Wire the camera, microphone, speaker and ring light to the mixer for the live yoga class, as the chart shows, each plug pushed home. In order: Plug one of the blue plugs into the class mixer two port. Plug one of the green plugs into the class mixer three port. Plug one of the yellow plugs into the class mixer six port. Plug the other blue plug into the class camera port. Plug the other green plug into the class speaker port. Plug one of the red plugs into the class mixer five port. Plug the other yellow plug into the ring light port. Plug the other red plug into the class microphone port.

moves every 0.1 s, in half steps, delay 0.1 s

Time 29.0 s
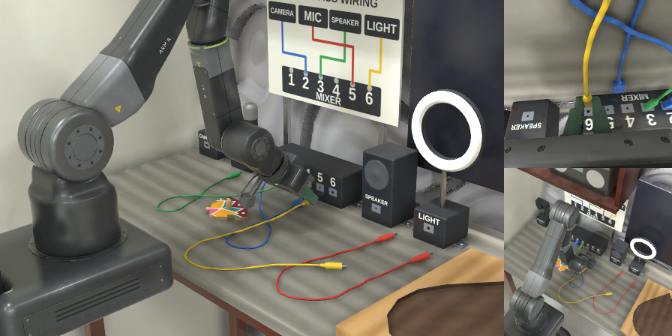C521 R526661615553571547434500575011e480529595

R534498524
R527496521
R520498517
R516498515
R520498517
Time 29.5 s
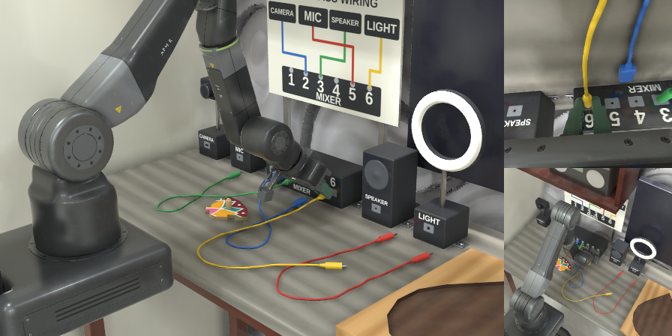C521 R533661620552571547434500575011e481529595

R518498516
R512498510
R502498504
R495498497
R493498496
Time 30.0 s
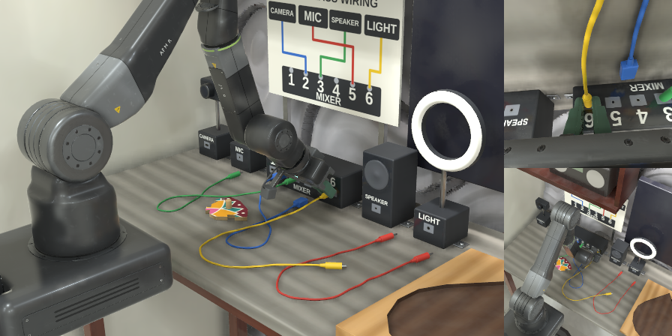C521 R535661621552571547434500575011e481529595

hold
hold
R495498497499498502515
hold
hold
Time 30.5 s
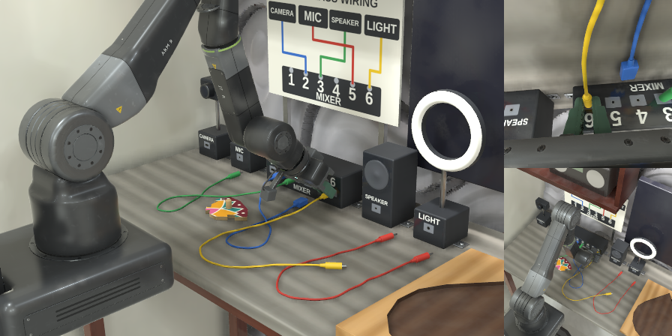C521 R534661621552571547433500574022e482529595

R497496498
R495490497
R489478491
R474466486501500498500
R454458478
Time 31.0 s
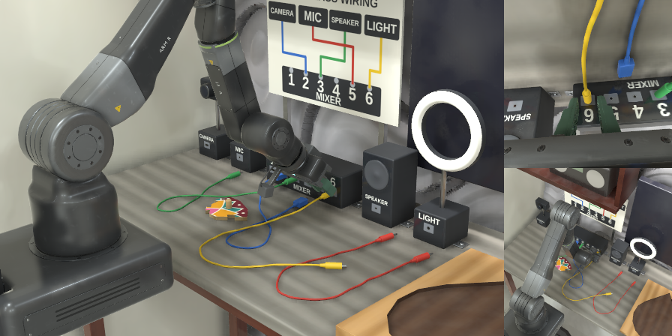C521 R532657619552571547433500574026e479525593

R439468488502496497505
R434492508503486495500
R441512522505482496507
R456516522504484498500
R473510513501490498500
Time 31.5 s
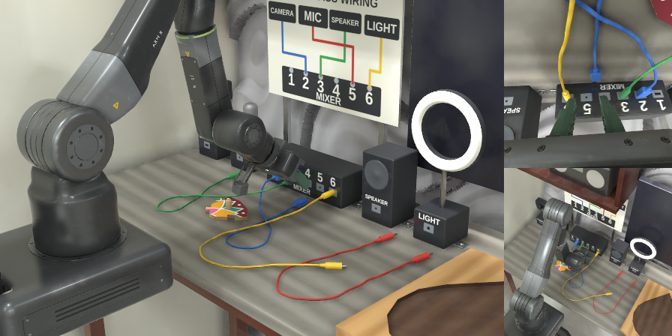C521 R517655621549568555426500567033e473524597

R487502506
hold
hold
hold
R507514507
R515530514502500501500
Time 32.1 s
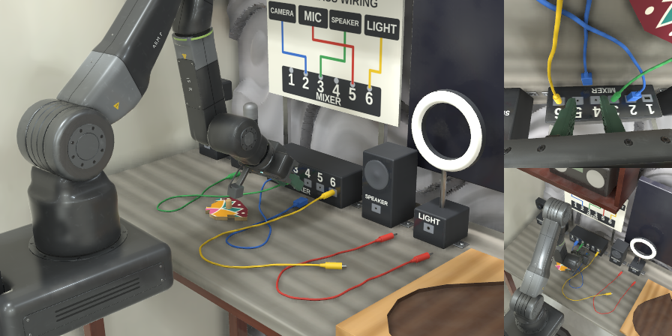C521 R515656622548568555424501565033e474526599

R519540522
R519542522
R512538515500498500500
R506530506
R502516501
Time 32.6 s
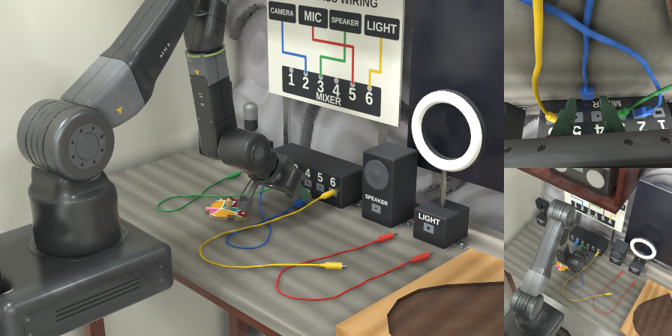C521 R520666626548568556424500565033e480536604

hold
hold
R498498499500500500467
hold
hold
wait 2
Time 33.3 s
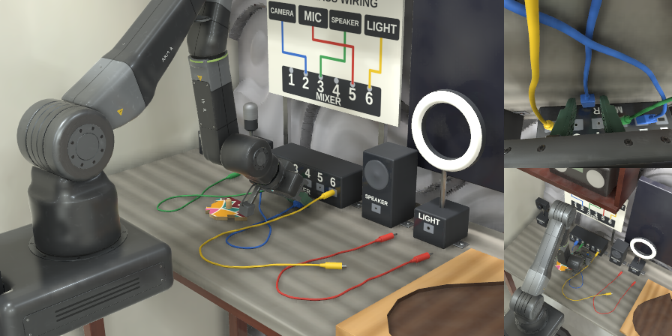C521 R520668627548568556424500565025e480537605

hold
hold
hold
R498478499
R498454499
R496426500504500498500
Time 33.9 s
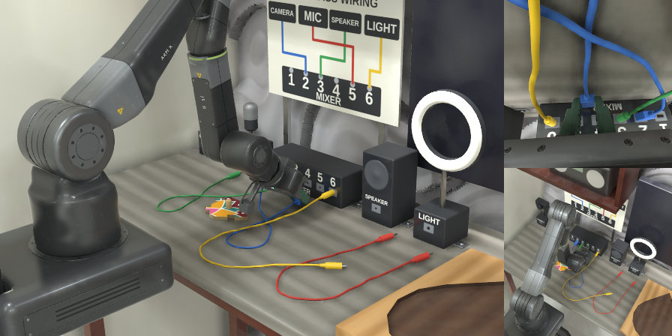C521 R520663627548568556424500565018e478533602

R491410499506502494500
R482398498507502493500
R474394500510502492500
R469394504510500492500
R461402513510500492500
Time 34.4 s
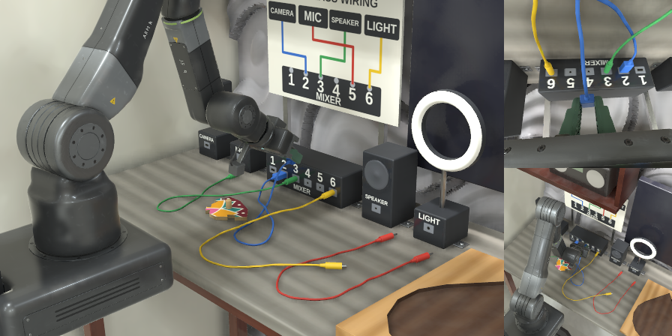C521 R515637627552560560425500566018e461512589

R446428532506504494500
R433460555
R423490570501504498500
R423510574500504500500
R424518575499504502500
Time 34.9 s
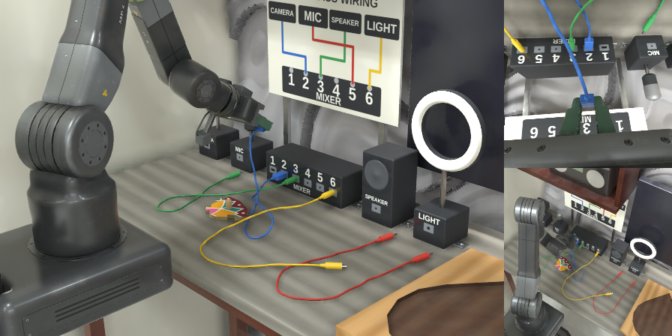C521 R499627639556557560427500568018e444505587

R426518576498504503500
R424516575
R424516575500504504500
R425516574
R425518574499504502500
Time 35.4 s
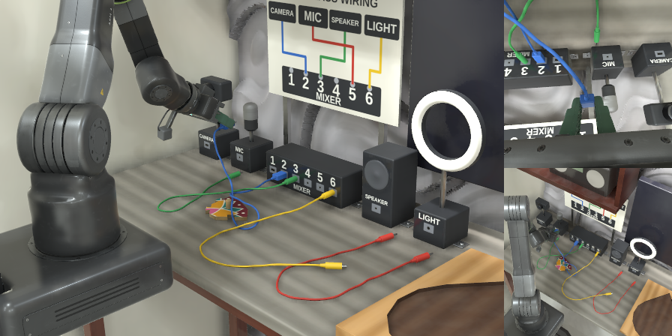C521 R479632660558559557430500571018e433508598

R425518574499504502500
R425518574498504503500
R428520573
R431526572498502503500
R445542565497504505500
